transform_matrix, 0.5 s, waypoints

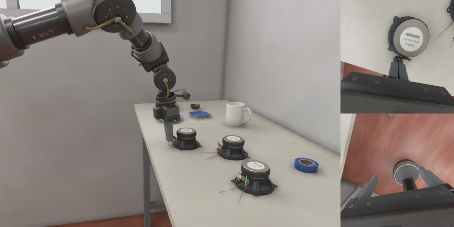R 523 68 1061, 0 0 -100, 0 -100 0, 110. L 337 749 872, 5 7 -100, 81 -59 0, 1. Camera 790 46 1192, -52 81 -27, 84 54 1
right matrix: 1.000 0.000 0.000 0.523 0.000 -1.000 -0.001 0.068 0.000 0.001 -1.000 1.061; gripper: 0.110
left matrix: 0.584 0.810 0.054 0.337 0.807 -0.586 0.075 0.749 0.092 0.000 -0.996 0.872; gripper: 0.001

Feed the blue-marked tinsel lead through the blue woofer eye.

right matrix: 1.000 0.000 0.000 0.523 0.000 -1.000 0.000 0.068 0.000 0.000 -1.000 1.061
left matrix: 0.581 0.810 0.077 0.338 0.803 -0.586 0.107 0.751 0.132 0.000 -0.991 0.872; gripper: 0.009
